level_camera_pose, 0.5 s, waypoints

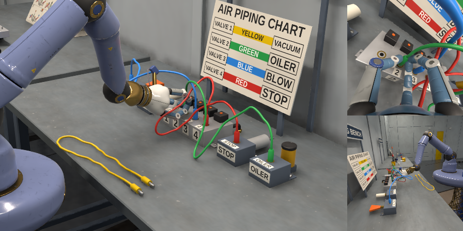R 40 638 1545, 75 40 53, 60 -6 -80, 9, tips 0 -14 145, 11 8 144, 1 9 141. Base. Camera 714, 1 40 92, 100 -1 0
R510660636575540553560494420009t500500500i500500500m500500500 B500500500

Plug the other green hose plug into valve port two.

R511663636574542552560494420031t500532478i466479468m522477473
